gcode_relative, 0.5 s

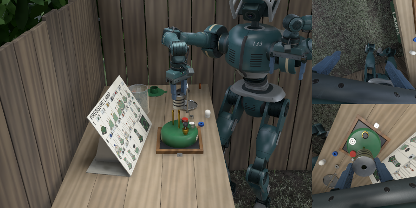R 564 -91 238, 0 0 -100, 99 -13 0, 50. L 314 273 332, 0 0 -100, 0 -100 0, 110. Base. Camera 1666 695 881, -69 -57 -45, -62 78 -4

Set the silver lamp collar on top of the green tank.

T1 G91 G1 X-1.3 Y-1.3 Z-8.0 A0.0 B0.0 C0.0 S40.5
